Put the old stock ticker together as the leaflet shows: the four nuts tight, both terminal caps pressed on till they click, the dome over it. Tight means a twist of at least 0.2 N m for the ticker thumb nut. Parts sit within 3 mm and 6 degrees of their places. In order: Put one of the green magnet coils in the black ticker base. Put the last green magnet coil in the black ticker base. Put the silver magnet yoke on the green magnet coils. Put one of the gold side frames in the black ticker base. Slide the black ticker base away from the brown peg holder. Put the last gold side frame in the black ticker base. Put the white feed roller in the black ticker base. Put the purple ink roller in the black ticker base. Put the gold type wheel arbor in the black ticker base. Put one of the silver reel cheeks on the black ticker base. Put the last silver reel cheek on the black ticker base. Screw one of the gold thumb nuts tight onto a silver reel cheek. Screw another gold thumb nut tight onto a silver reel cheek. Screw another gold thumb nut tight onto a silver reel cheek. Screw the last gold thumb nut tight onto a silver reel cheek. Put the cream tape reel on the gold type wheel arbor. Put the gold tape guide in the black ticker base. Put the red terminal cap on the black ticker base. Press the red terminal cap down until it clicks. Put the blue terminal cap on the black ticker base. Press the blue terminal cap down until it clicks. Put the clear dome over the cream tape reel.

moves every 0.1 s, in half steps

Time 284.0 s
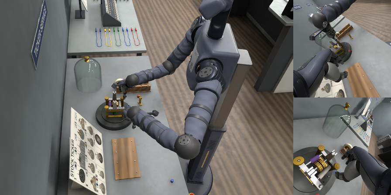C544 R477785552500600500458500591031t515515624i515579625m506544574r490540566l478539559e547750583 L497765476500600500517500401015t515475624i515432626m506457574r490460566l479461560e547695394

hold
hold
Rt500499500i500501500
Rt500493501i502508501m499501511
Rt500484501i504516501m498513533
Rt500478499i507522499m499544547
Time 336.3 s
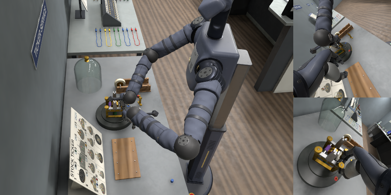C544 R479792532495600504483495598016t513531624i524559624m506563625r490542556l478542551e517724575 L496765476500600500517500401015t515475624i515432626m506457574r490460566l479461560e547695394

hold
hold
R506500504t504516495i498494498m499492497
R505500502500498500500t499500500i500499500m500500501
R505500502502478499500t500499500i500501500m500501500
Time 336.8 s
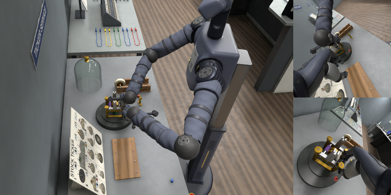C544 R479792532494600505481494598018t513529624i525560625m506564626r490542556l478542551e517724575 L496765476500600500517500401015t515475624i515432626m506457574r490460566l479461560e547695394

R505500502503456497500t500498500i500503500m501503500
R505500502503434497500t500497500i500504500m500504500
R503500501503422497500t500494500i500508500m500507500r500499502l500499501e483474554
R499500498503434497500t501494500i499508500m500504500r500497503l500500503
R499500496503458497500t502497500i499505500r500499506l500499503
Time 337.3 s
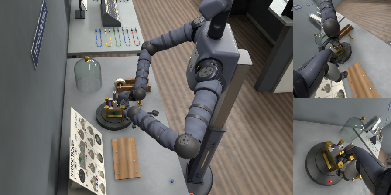C544 R480792532495600505430493571033t513522624i524570625m506571626r490540559l478541553e514719585 L497765476500600500517500401015t515475624i515432626m506457574r490460566l479461560e547695394

R499500496501480497500l501498506
Rr500500503
Rr500500502l500500503
R500500500500500500500t500504500i500497500m500495499r500500504l500500502
Rt500512500i500490500m500487499r500500503
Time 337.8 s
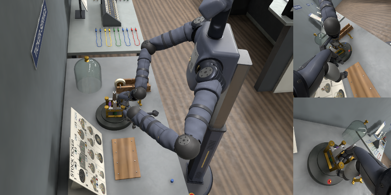C544 R479792532495600505426493567031t515523624i524570625m506569625r490540564l478540558e513718587 L497765476500600500517500401015t515475624i515432626m506457574r490460566l479461560e547695394

Ri500490500m500488500
Rt500510500i500491500m500499500
R502500499t501510497i499499499m499496497r500500499l501500499
Rt502522491i498495497m499490494r500500497l501500497
Ri498493496m499488494
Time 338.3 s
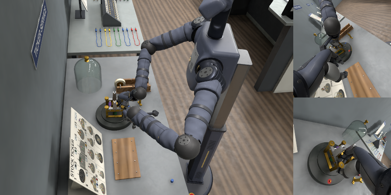C544 R480793532495600505426493567017t515531624i523563625m506564625r490540564l479539557e513718587 L496765476500600500517500401015t515475624i515432626m506457574r490460566l479461560e547695394

Rt502521493i498490497m500486495r500500497
R499498503500502500500r500500497l500500498
R501498502498514501500t501521493l500500498
R501498502499528503500r500500497l501501498
R501500502499534503500i499492497r500501497l501501498
